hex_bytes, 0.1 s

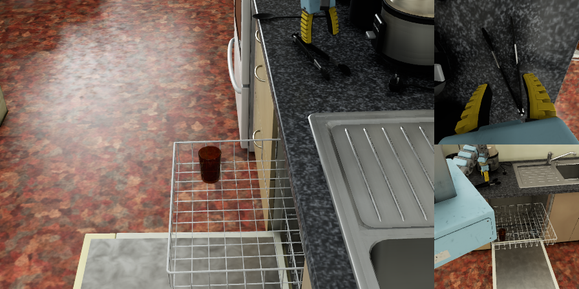R 278 684 1414, 15 99 2, -93 15 -34, 61. Base. Camera 1109, -1 60 80, 100 2 0

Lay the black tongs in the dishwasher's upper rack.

7F67F48018088017EE56B800800800
